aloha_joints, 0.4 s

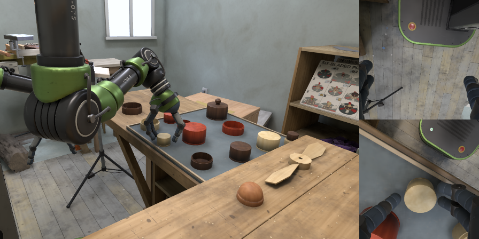R joints -35 -12 115 -41 -100 -99, 372 -107 838, 0 0 -100, -57 82 0, 52, tips 0 -35 145, 12 34 146, -12 34 147. L joints 1 -40 108 0 -108 -1, 101 221 699, 0 0 -100, -100 0 0, 126, tips 0 75 145, 12 -74 147, -12 -74 147. Torso joints 653. Base. Camera -68 -714 1196, 59 72 -37, 78 -62 4
[0.011, -0.701, 1.894, -0.005, -1.890, -0.012, 1.00, 0.000, 0.075, 0.145, 0.012, -0.074, 0.147, -0.012, -0.074, 0.147, -0.604, -0.203, 2.002, -0.714, -1.737, -1.724, 0.41, 0.000, -0.035, 0.145, 0.012, 0.034, 0.146, -0.012, 0.034, 0.147, 0.653, 0.000, 0.000, 0.000]

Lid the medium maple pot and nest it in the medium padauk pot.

[0.011, -0.701, 1.894, -0.005, -1.890, -0.012, 1.00, 0.000, 0.075, 0.145, 0.012, -0.074, 0.147, -0.012, -0.074, 0.147, -0.602, -0.204, 1.998, -0.714, -1.731, -1.722, 0.31, 0.000, -0.028, 0.145, 0.012, 0.027, 0.147, -0.012, 0.027, 0.147, 0.653, 0.000, 0.000, 0.000]
